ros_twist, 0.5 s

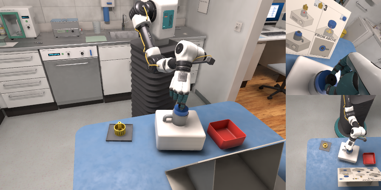R 577 -330 193, 2 1 -100, 67 -74 0, 12, tips 16 27 124, 16 65 125, 6 43 66, -10 40 58, -21 41 53. Base. Camera 969 -798 623, -69 47 -55, 55 83 2

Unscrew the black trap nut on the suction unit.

twist: {linear: {x: -0.001, y: 0.004, z: 0.001}, angular: {x: -0.62, y: 0.10, z: 2.11}}
gripper: {position: 0.000}
thumb: {thumb_x: 0.000, thumb_y: 0.000, thumb_z: 0.000}
index: {index_x: 0.000, index_y: 0.000, index_z: 0.000}
middle: {middle_x: 0.000, middle_y: 0.002, middle_z: -0.003}
ring: {ring_x: 0.000, ring_y: 0.000, ring_z: 0.000}
little: {little_x: -0.001, little_y: 0.002, little_z: -0.001}
cmd_vel: {linear: {x: 0.000, y: 0.000}, angular: {z: 0.000}}
